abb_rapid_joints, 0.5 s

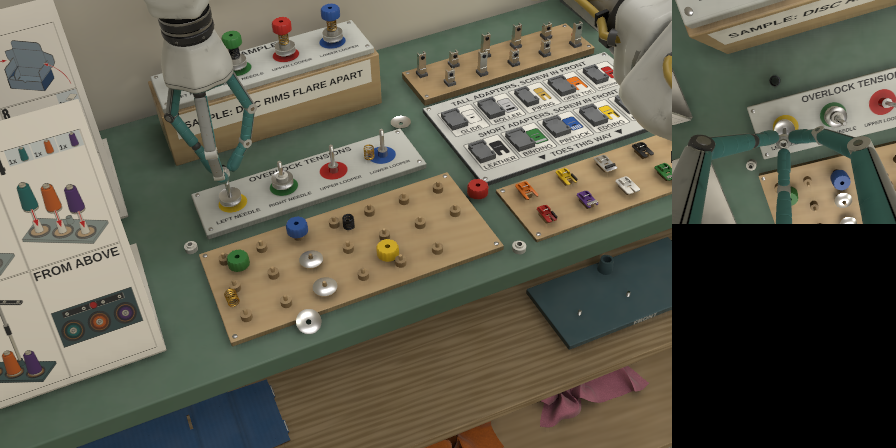R joints 35 92 -40 67 -86 83 13, 395 -711 65, 0 0 -100, -80 60 0, 14, tips 0 -13 199, 11 6 199, -12 7 199. Torso joints 349. Base. Camera 368 111 732, -10 -71 -70, -97 22 -9
MoveAbsJ [35.0,92.0,-40.2,66.9,-86.0,83.4,12.5], vmax, fine, tool0;
g_MoveTo 13.6;
Set_thumb [0.0,-13.4,198.8];
Set_index [11.2,6.3,199.0];
Set_middle [-11.6,6.7,198.9];
Set_torso [349.4];
Set_base [0.0,0.0,0.0];

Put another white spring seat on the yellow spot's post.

MoveAbsJ [34.5,92.0,-40.9,66.9,-85.4,82.4,12.4], vmax, fine, tool0;
g_MoveTo 0.0;
Set_thumb [0.0,-11.5,198.3];
Set_index [8.6,4.8,198.2];
Set_middle [-9.1,4.8,198.2];
